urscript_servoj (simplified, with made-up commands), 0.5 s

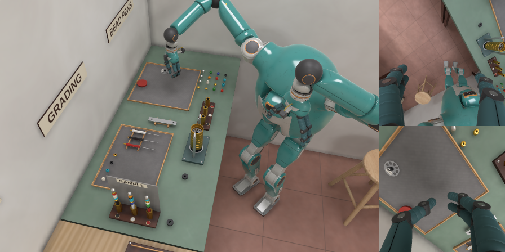R joints 74 126 -75 111 111 -68 -87, 315 -548 134, 0 0 -100, 2 100 0, 21, tips 0 -20 146, 12 19 146, -12 18 146. L joints 143 72 -80 87 -56 115 -36, 431 218 445, 0 0 -100, 0 -100 0, 126, tips 0 75 145, 12 -74 147, -12 -74 147. Torso joints 435. Base. Camera 1127 515 1222, -44 -49 -75, -76 65 2
right: servoj([1.2862, 2.1986, -1.3140, 1.9345, 1.9439, -1.1786, -1.5170])
right: rq_move(212)
right: set_thumb([0.000, -0.020, 0.146])
right: set_index([0.012, 0.019, 0.146])
right: set_middle([-0.012, 0.018, 0.146])
left: servoj([2.4886, 1.2542, -1.3954, 1.5236, -0.9732, 2.0038, -0.6275])
left: rq_move(0)
left: set_thumb([0.000, 0.075, 0.145])
left: set_index([0.012, -0.074, 0.147])
left: set_middle([-0.012, -0.074, 0.147])
set_torso([0.435])
set_base([0.000, 0.000, 0.0000])

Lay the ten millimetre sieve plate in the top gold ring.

right: servoj([1.2391, 2.2110, -1.5341, 1.6472, 2.0827, -1.0663, -1.9373])
right: rq_move(211)
right: set_index([0.012, 0.019, 0.147])
right: set_middle([-0.012, 0.019, 0.147])
set_base([0.000, 0.000, -0.0001])
